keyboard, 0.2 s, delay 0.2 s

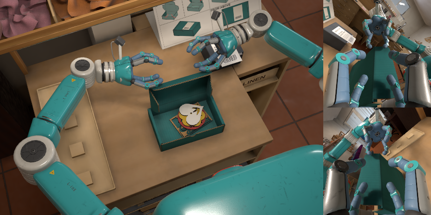R 81 934 633, -88 17 -45, 15 99 7, 60, tips 0 -37 123, 37 0 123, 0 37 123, -36 0 123. L -37 933 596, 97 17 15, 16 -99 2, 60, tips 0 37 124, 37 0 123, 0 -36 123, -37 0 123. Base. Camera 1168, -2 89 45, 100 2 0

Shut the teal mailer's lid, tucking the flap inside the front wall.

R> d3 f5 s9 q1 l1 L> d3 f6 s8 k1 e1
